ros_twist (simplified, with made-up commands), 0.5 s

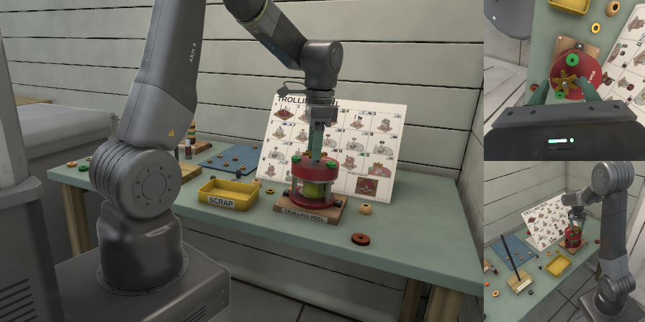R 504 -85 170, 0 0 -100, 78 63 0, 62. Base. Camera -208 -483 417, 70 63 -33, 67 -74 2

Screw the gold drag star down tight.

twist: {linear: {x: 0.000, y: 0.001, z: 0.000}, angular: {x: -0.01, y: 0.00, z: -0.77}}
gripper: {position: 0.038}
cmd_vel: {linear: {x: 0.000, y: 0.000}, angular: {z: 0.000}}
